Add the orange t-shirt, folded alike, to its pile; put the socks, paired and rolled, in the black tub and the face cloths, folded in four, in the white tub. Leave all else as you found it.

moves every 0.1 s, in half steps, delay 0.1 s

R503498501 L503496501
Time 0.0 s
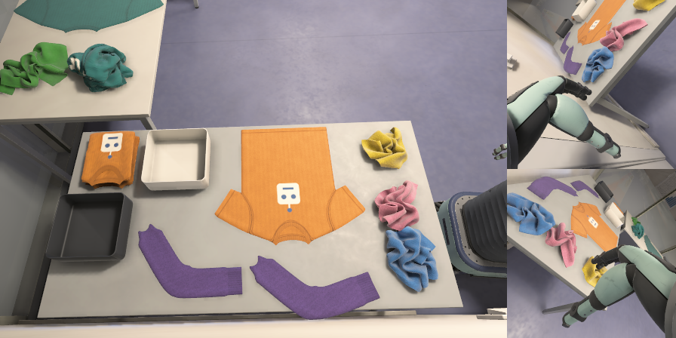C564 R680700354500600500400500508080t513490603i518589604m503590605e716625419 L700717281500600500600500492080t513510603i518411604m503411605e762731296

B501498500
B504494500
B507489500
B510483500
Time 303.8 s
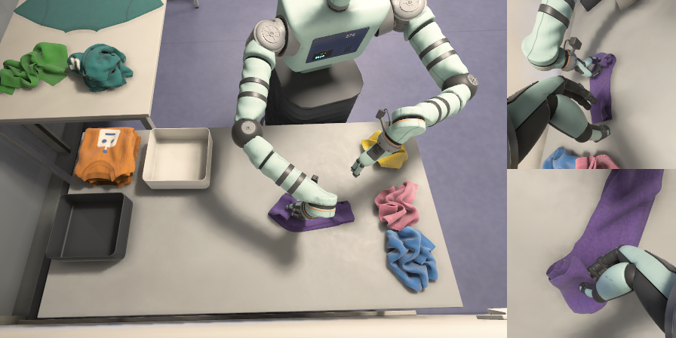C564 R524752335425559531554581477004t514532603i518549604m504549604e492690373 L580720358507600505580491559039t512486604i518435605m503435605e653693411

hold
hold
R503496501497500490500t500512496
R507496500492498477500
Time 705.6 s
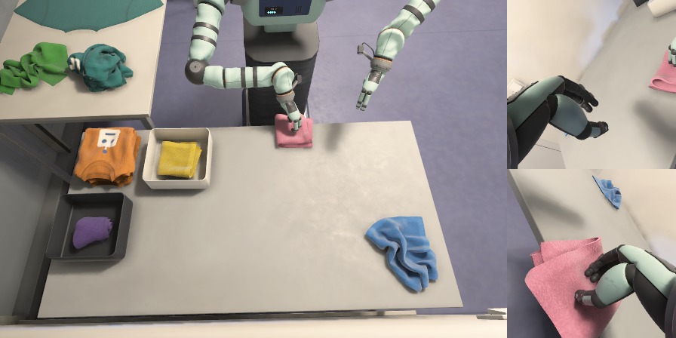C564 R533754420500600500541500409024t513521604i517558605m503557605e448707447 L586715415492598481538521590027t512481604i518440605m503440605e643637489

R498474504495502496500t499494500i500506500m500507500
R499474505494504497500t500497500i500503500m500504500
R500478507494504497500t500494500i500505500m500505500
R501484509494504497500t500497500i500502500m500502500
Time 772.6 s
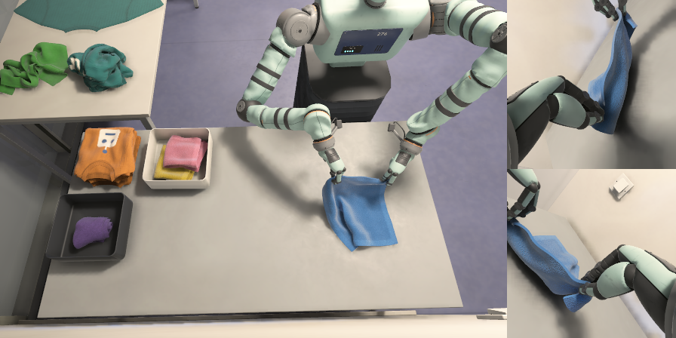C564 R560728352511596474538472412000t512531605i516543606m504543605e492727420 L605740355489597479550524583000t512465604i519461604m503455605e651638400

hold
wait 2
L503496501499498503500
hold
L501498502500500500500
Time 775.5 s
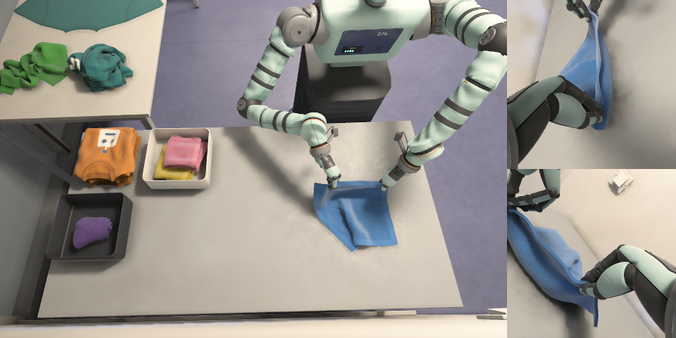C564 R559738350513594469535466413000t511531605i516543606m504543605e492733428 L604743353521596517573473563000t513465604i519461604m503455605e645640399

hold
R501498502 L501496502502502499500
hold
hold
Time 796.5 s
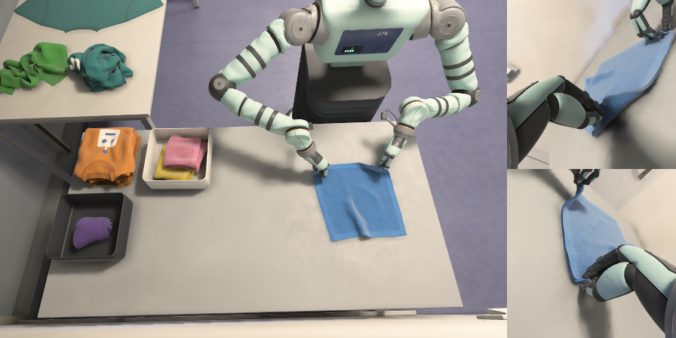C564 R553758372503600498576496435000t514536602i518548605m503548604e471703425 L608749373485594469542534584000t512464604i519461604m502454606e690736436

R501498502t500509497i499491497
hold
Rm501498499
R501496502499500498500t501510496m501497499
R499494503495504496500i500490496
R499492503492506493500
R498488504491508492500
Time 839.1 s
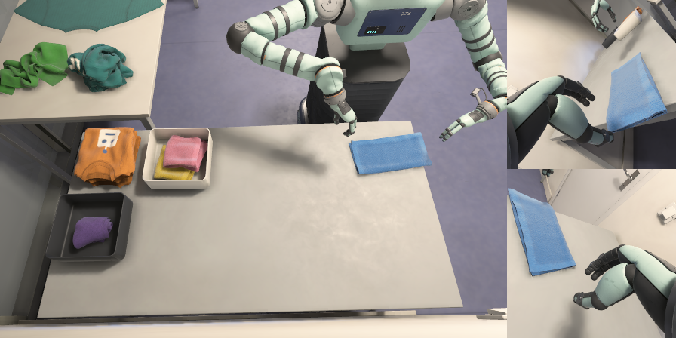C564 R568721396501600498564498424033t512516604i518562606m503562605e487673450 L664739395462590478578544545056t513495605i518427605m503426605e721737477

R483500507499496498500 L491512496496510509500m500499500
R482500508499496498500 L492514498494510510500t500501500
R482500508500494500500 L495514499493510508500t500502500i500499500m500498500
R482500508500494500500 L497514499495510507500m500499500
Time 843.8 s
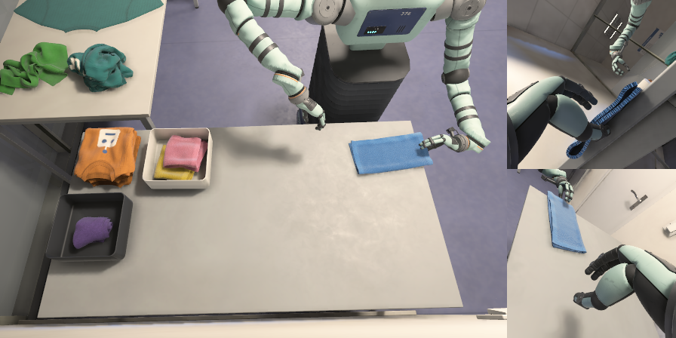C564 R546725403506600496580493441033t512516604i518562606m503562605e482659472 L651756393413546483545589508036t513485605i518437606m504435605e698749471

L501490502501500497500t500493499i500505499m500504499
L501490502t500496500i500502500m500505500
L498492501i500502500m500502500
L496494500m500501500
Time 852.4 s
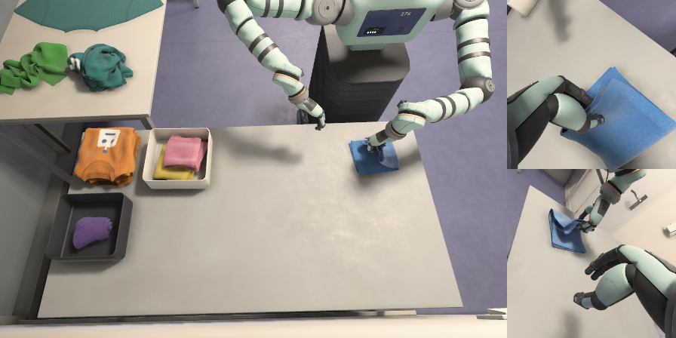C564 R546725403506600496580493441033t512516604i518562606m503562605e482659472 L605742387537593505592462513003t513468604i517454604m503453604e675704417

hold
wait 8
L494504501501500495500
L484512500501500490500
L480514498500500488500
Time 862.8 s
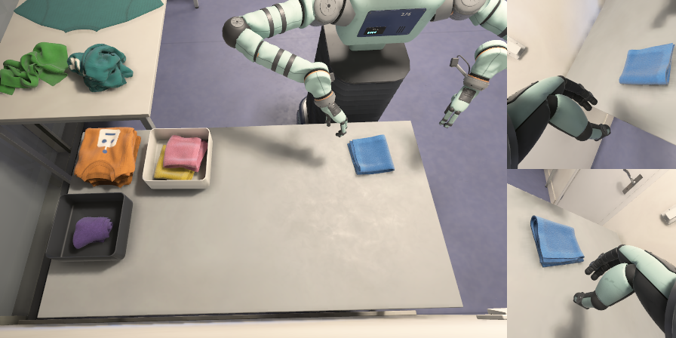C564 R567729398503600496565495424033t512516604i518562606m503562605e486678451 L651715398500600500548500588036t513485605i518436605m503437605e732687442

R541510495500516500500
R541510495500516500500
R539510496500514500500
R538510494500514500500
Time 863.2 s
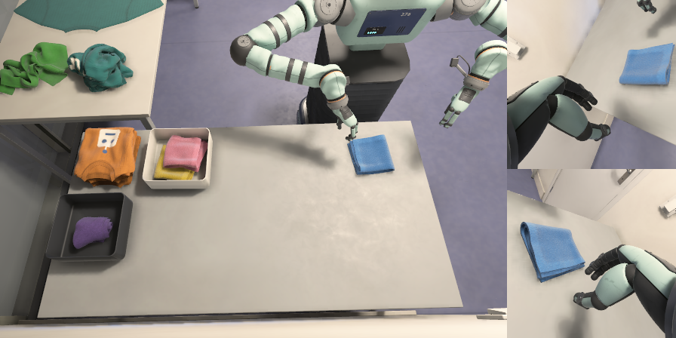C564 R575732397503600496557496418033t512516604i518562606m503562605e491684444 L651715398500600500548500588036t513485605i518436605m503437605e732687442

R536512495501514502500
R537512497501514502500
R537514497500516500500
R536516495502516499500
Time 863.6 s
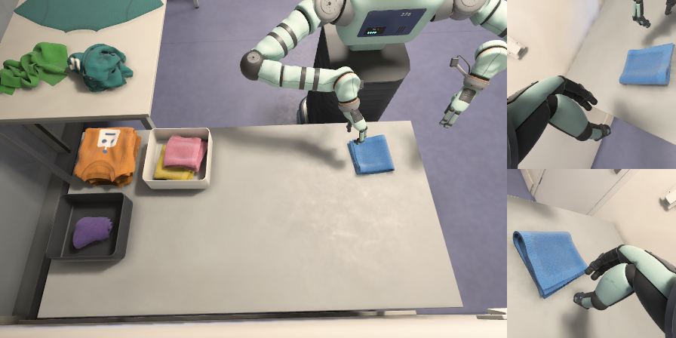C564 R584736395501600497546497411033t512516604i518562606m503562605e501693433 L651715398500600500548500588036t513485605i518436605m503437605e732687442

R536516495502514499500
R539518496501516502500
R537520497501516502500
R535520496500514500500
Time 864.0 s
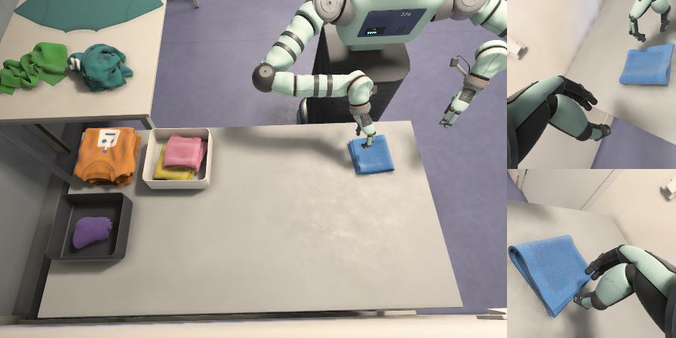C564 R593740394500600498535498406033t512516604i518562606m503562605e511699426 L651715398500600500548500588036t513485605i518436605m503437605e732687442

R530522497500514500500
R527522498503516501500e538516483
R521520500503516501500
R514520501500514500500
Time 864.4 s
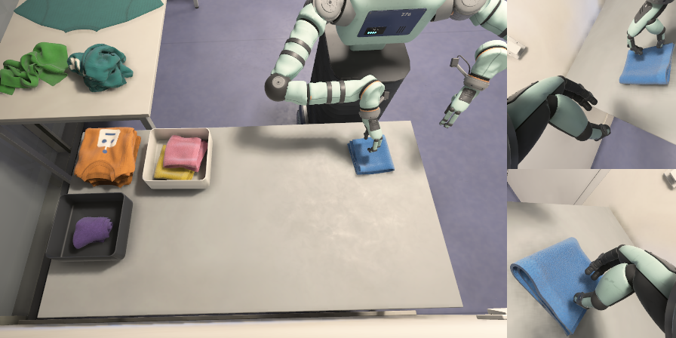C564 R599746393500600500524500403033t512516604i518562606m503562605e520703422 L651715398500600500548500588036t513485605i518436605m503437605e732687442

R507522500500508500500
R503522501500504500500
R503522501
R501522502500502500500
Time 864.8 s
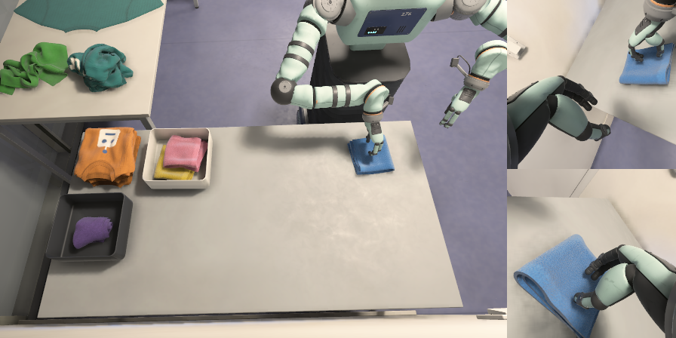C564 R601751392500600500518500402033t512516604i518562606m503562605e522707422 L651716398500600500548500588036t513485605i518436605m503437605e732687442

R501516502
R501510502
R499504503
R499500503499502498500
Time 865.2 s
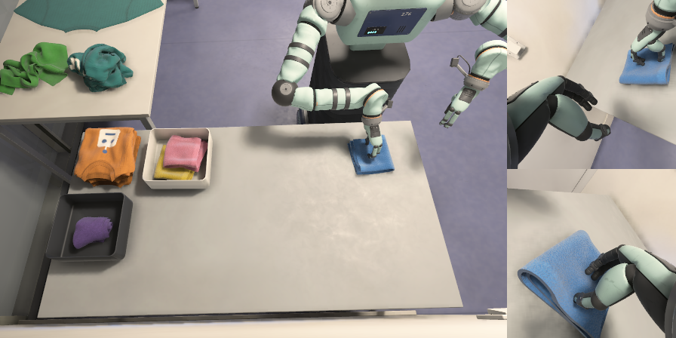C564 R601755392500600500517500402033t512516604i518562606m503562605e522709423 L651715399500600500548500588036t513485605i518436605m503437605e732687442

R499500503499504498500i500501499
R500500504500504500500
R500498507500506500500t501500500
R498498508500506500500
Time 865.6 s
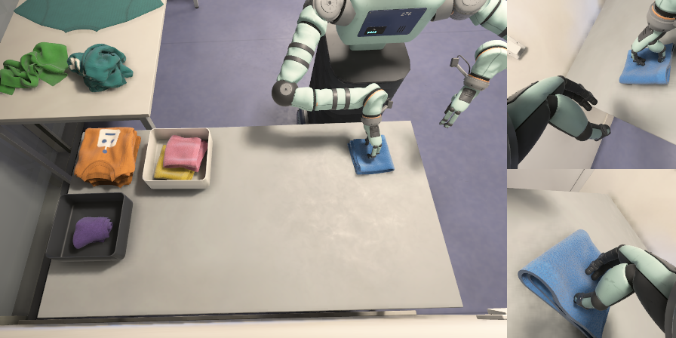C564 R601755393500600500515500401033t512517604i518562605m503563605e523709423 L651716398500600500548500588036t513485605i518436605m503437605e732687442

R499500510500506500500
R500498512500506500500
R499498510
Ri500500501
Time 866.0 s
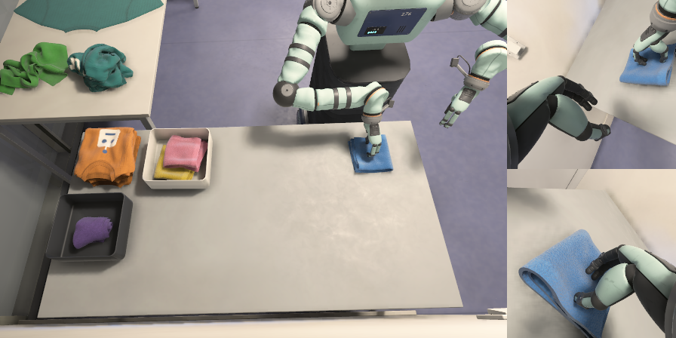C564 R601755394500600500511500401033t513517604i518563605m503563605e524710423 L651716398500600500548500588036t513485605i518436605m503437605e732687442

hold
Rt501499501i500499501
hold
Rt501498501
Rt500498500m501499500 B498500500
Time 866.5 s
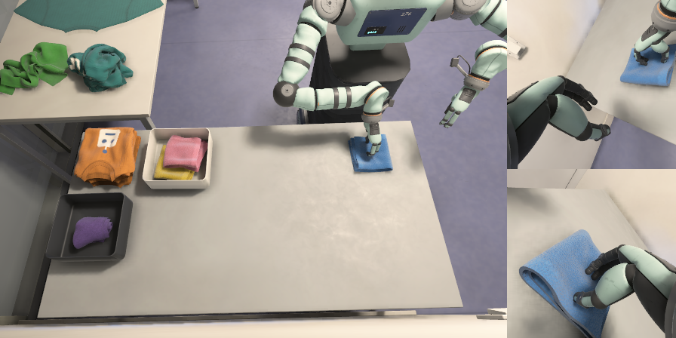C564 R601755394500600500510500401033t513517605i518562606m503563605e524710423 L652716398500600500548500588036t513485605i518436605m503437605e732687442

B496500500
Ri500499499 B495500500
B494500500
Rt500498500 B492500500
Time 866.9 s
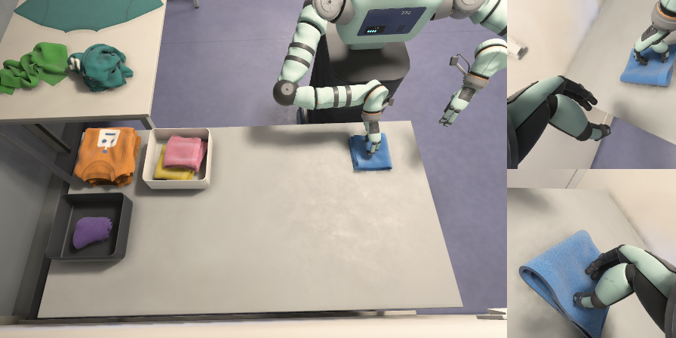C564 R601755396500600500510500401033t513516605i518562605m504562605e524710425 L651715401500600500548500588036t513485605i518436605m503437605e732687445

B491500500
Rm499500500 B491500500
Ri499500500 B491500500
B490500500
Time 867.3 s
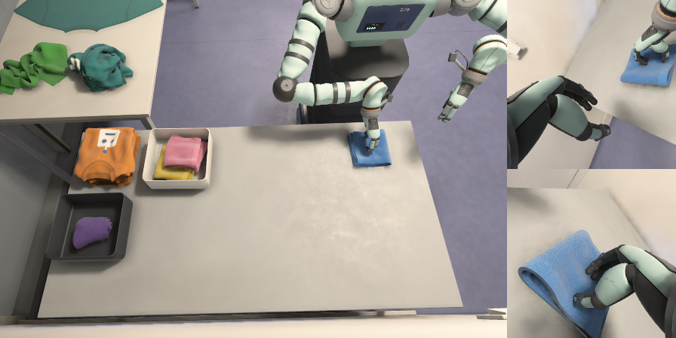C564 R601755400500600500510500401033t513516605i518562605m504562605e524710429 L651715405500600500548500588036t513485605i518436605m503437605e732687448

Rm500501500 B490500500
B490500500
B490500500
Ri501500500 B490500500
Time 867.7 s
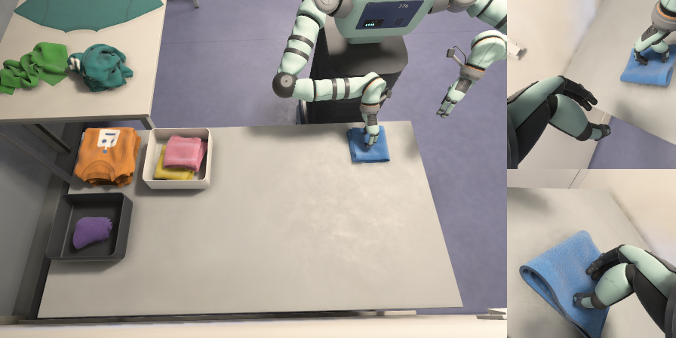C564 R601755405500600500510500401034t513516604i517562605m503562605e523710434 L651716409500600500548500588036t513485605i518436605m503437605e732687453

B491500500
Rt499499500 B492500500
B494500500
B495500500
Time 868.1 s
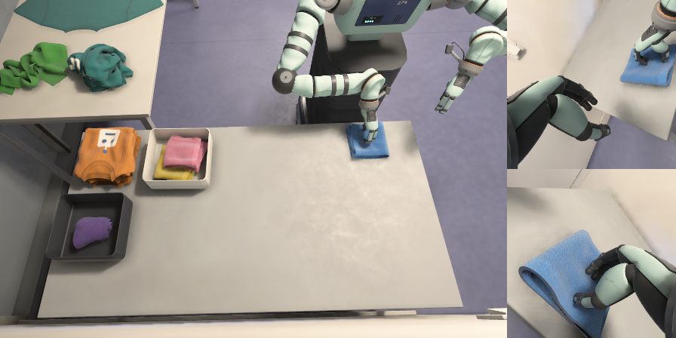C564 R601755409500600500510500401033t512516604i518563605m503562605e523710437 L651715413500600500548500588036t513485605i518436605m503437605e731687456

B496500500
B497500499
Ri500499501m500500501
Rt500499500
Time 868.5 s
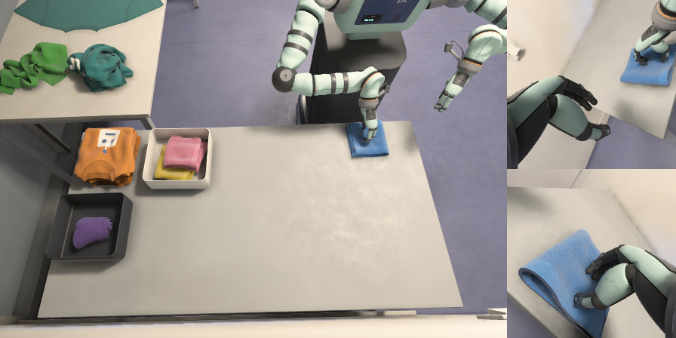C564 R601755410500600500510500401034t512516604i518563605m504563605e523710439 L651715414500600500548500588036t513485605i518436605m503437605e731687458

B499500501
Rt501498500
B498500500
hold
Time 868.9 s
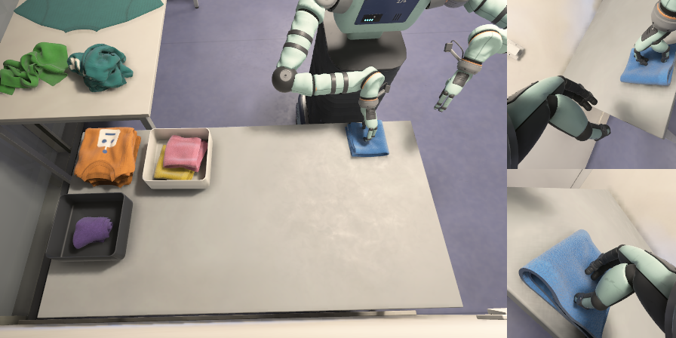C564 R601755410500600500510500401033t512516604i518562606m503562606e523710439 L651716414500600500548500588036t513485605i518436605m503437605e731687458

Ri500500499 B498500500
Rm500500499 B497500500
B496500500
B496500500
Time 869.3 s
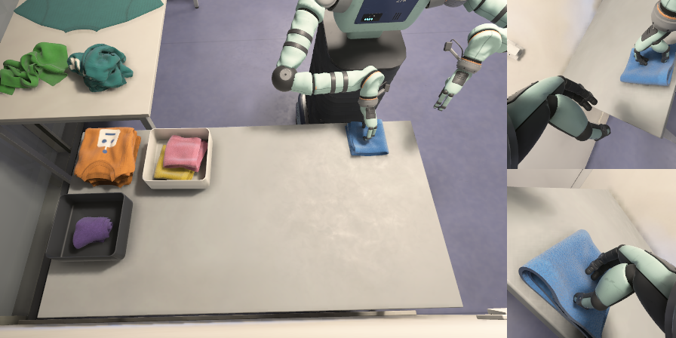C564 R601755411500600500510500401033t513516604i518562605m504562605e523710440 L651716415500600500548500588036t513485605i518436605m503437605e731687459

Rt500499501 B496500500
B495500500
B495500500
B495500500
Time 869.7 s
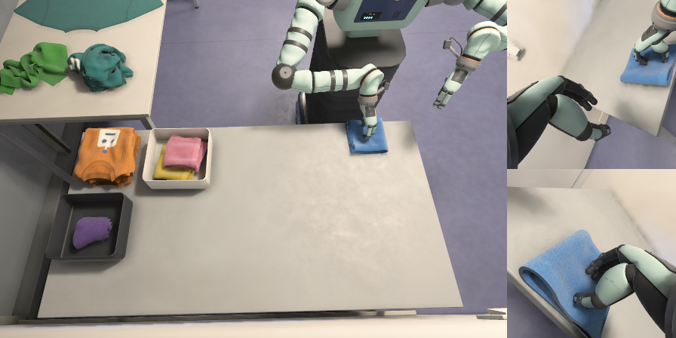C564 R601755413500600500510500401033t513517605i518563605m504562605e523710442 L651716418500600500548500588036t513485605i518436605m503437605e731687461

B495500500
B495500500
Rm500500501 B495500500
Rt500498500i499499500 B495500500
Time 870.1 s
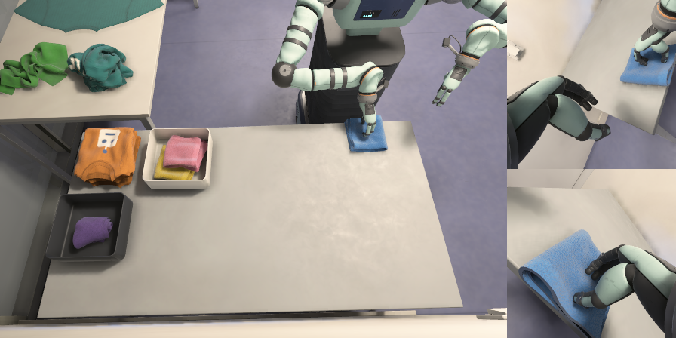C564 R601755416500600500510500401033t513517605i518563605m503562605e523710445 L651716420500600500548500588036t513485605i518436605m503437605e731687464

B495500500
B495500500
B495500500
B495500500
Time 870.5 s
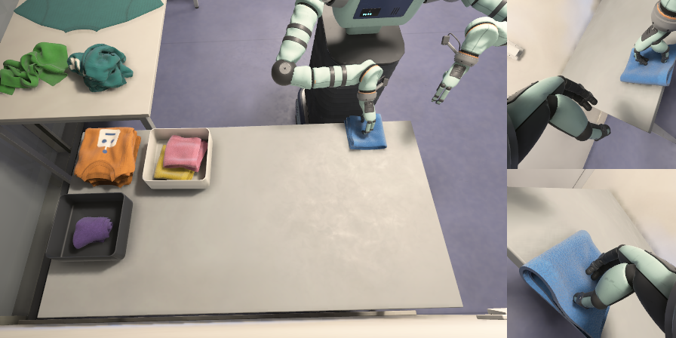C564 R601755418500600500510500401033t513516605i517562605m503562606e523710447 L651716422500600500548500588036t513485605i518436605m503437605e731687466

B495500500
Ri501499501 B496500500
Rt500499499 B496500500
Ri501499500 B496500500
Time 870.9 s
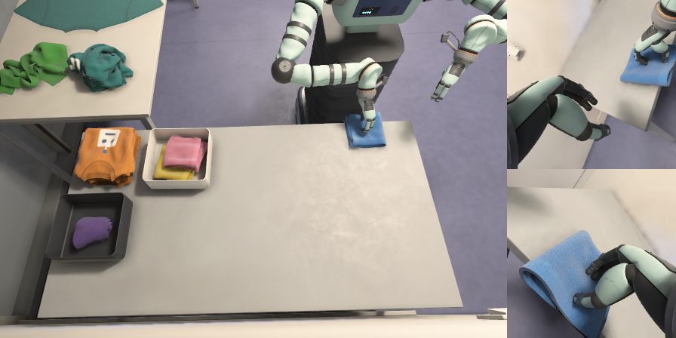C564 R601755420500600500510500401034t513516605i517562606m503562606e523710448 L651715424500600500548500588036t513485605i518436605m503437605e731687467

B497500499
Rm499501500 B498500499
Rm499501499 B498500500
hold
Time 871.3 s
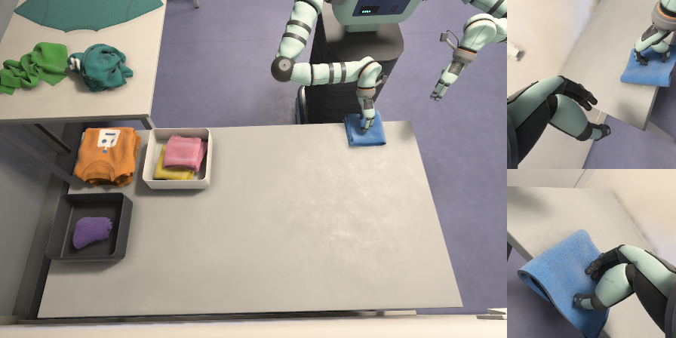C564 R600755421500600500510500401034t513515604i518562605m503562605e523710450 L651716425500600500548500588036t513485605i518436605m503437605e731687469

hold
Rt500500501i499500500m500501500
hold
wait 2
R499486503497500499500i500502500m501502501
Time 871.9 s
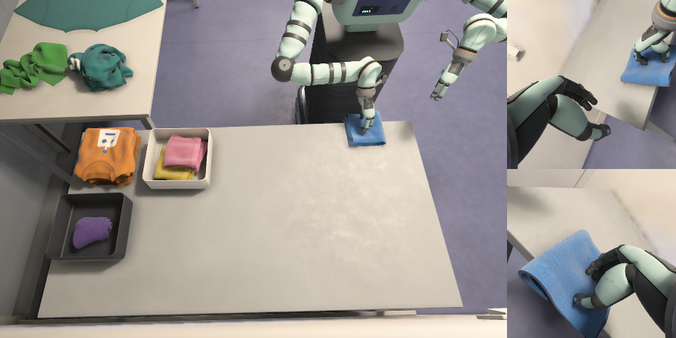C564 R600755421500600500510500401034t513516605i517562605m503563605e523710450 L651716425500600500548500588036t513485605i518436605m503437605e731687469

R498474504495498499500t500498500i501503500m501503501
R499472505493498500500
R500474507t500498500i500502500
R500478507496498500500i500501500
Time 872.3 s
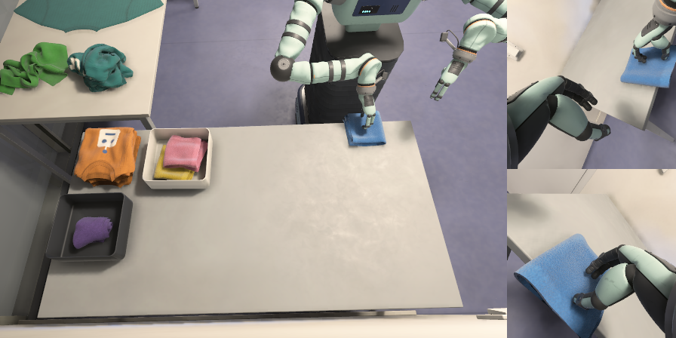C564 R600750422501600496511496401038t513514605i518565605m504565605e522709450 L651716425500600500548500588036t513485605i518436605m503437605e731687469

R500484507493498500500t500498500i500502500m500501500
R500488512486498499500t500498500i500502500m500502500
R500492516480500498500t500498500i500502500
R500496521477500497500t500497500i500503500m500503500
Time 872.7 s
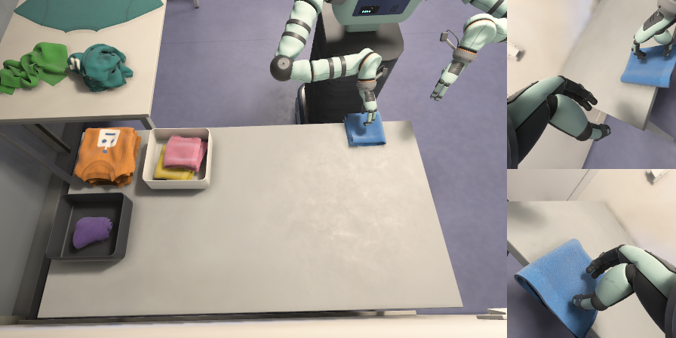C564 R600747423501599488512488401041t512513605i518566605m504566605e522710451 L651716425500600500548500588036t513485605i518436605m503437605e731687469

R501496525475498496500i500502500m500502500
R501496530475498496500t500496500i500504500m500504500
R502496531477500497500t500498500i500502500m500502500e504524511
R503498529477500497500t500496500i500504500m500504500
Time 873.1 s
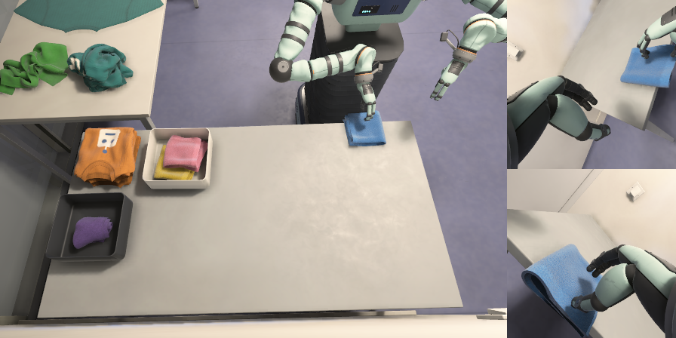C564 R601747428504595470512470405047t512509605i518570605m504570605e522716454 L651715425500600500548500588036t513485605i518436605m503437605e731687469

R502498527476500498500i500502500m500502500
R501498525477500497500t500495500i500504500m500504500
R500500521477498497500t501497500
R499502514477498497500t501497500i500503500m500503500
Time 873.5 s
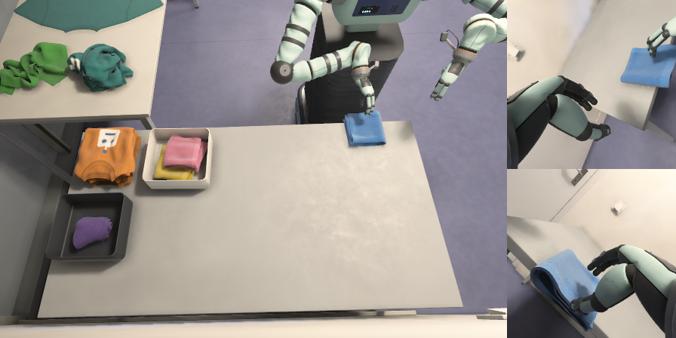C564 R601747432506590456512455411053t512506605i518572605m504572605e523721457 L651716425500600500548500588036t513485605i518436605m503437605e731687469

R498506513477500497500t500497500i500503500m500503500
R497512511480500498500e505506504
R499518510480500498500t500498500i500502500m500502500e505504501
R499520510479500496500
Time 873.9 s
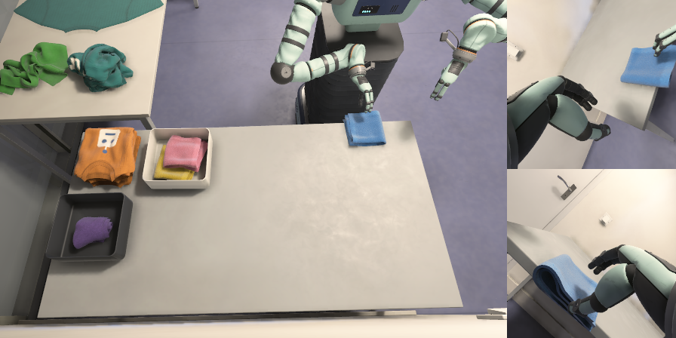C564 R601749435508580440511439421061t513503605i518576605m504576605e523724459 L651715425500600500548500588036t513485605i518436605m503437605e731687469

R498522508479500496500t500498500i500502500m500502500
R500524507480500498500i500501500
R499524505480500498500t500498500i500502500m500502500
R499522505480500498500
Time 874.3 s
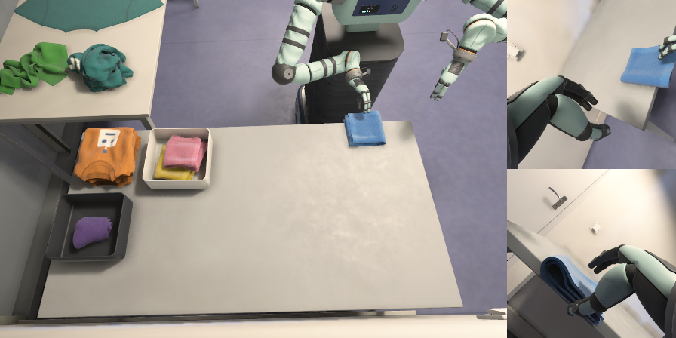C564 R601753436510570429510429430064t513501605i518578606m504578605e524726461 L651716425500600500548500588036t513485605i518436605m503437605e731687469

R499518505480500498500
R498514501483500498500
R498512497487500498500e501512511
R498512492487500498500
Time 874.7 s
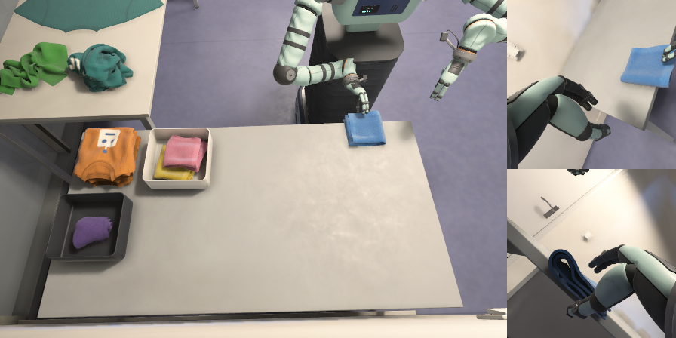C564 R601758436511559420508419442066t513500605i518579606m504579605e526730463 L651715425500600500548500588036t513485605i518436605m503437605e731687469

R499510489487500498500
R499506487487500498500
R499506487489500497500t500501500i500499500m500499500
R499502487490500499500t500503500i500498500
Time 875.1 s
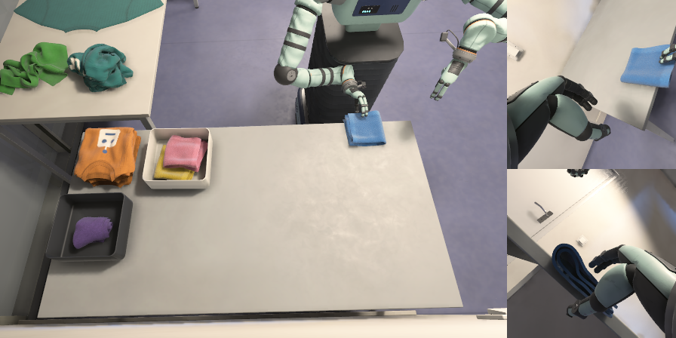C564 R601760432512550414507413451066t513500605i518579606m504579605e527732464 L651715425500600500548500588036t513485605i518436605m503437605e731687469

R499498487493500500500t500501500i500499500m500498500
R499498487493500500500t500502500i500499500m500499500e499502503
R499498487492500498500t500507500i500495500m500497499e500506507
R499500487493500500500t500500499i499500500m500499500
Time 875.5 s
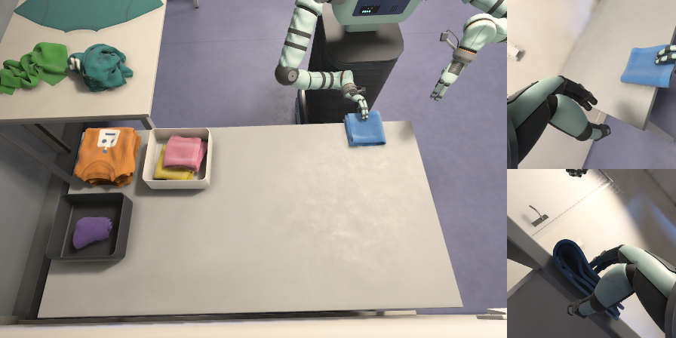C564 R601761429512544411506410456063t513502605i518577606m504577605e527732465 L651716425500600500548500588036t513485605i518436605m503437605e731687469

R499498487495500499500t500506500i500496500m500497500
Rt500498500i500501500m500500501
R499498498497500499500t500498500
Rm500501500
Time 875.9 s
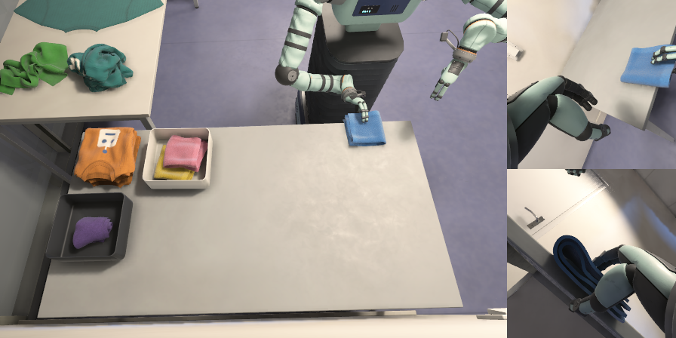C564 R601761427513541410505409459056t513506605i518574606m504575605e528732465 L651716425500600500548500588036t513485605i518436605m503437605e731687469

R499498503500500500500
R499496503t500502500i500498500m500498500
R498492501t500504500i500499500m500499500
R498488501t500509500i500495500m500497500
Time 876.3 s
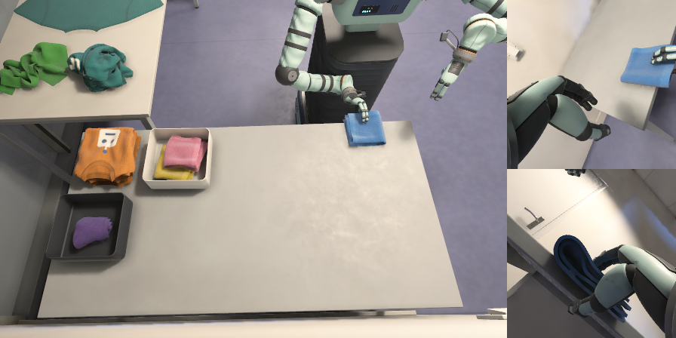C564 R601761426513541409505409460059t513504605i518575606m504575606e528732465 L651716425500600500548500588036t513485605i518436605m503437605e731687469

R497488502t500503500i500497500m500496500
R497488502503500501500t500503500i500498500m500498500
R497488502t500509499i500494499m500495499
R498486501t500504500i500496500m500496500
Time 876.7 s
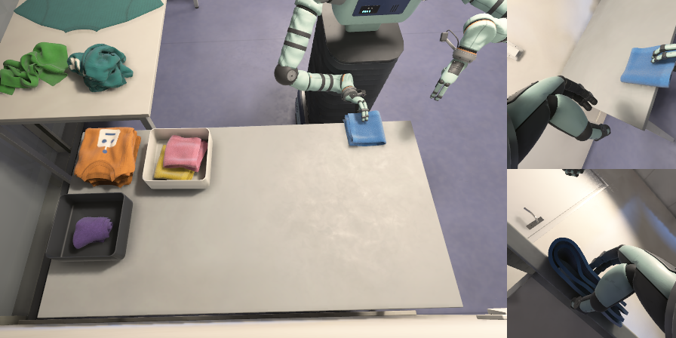C564 R601759426512542410506409459050t513509605i518572606m504572606e526731464 L651716425500600500548500588036t513485605i518436605m503437605e731687469

R498486501i500495500m500495500
R499488503500500500500t500501500i500498500m500499500
R499486503t500508499i500495499m500498499
R499484503502500499500t500499500i500499500m500499500
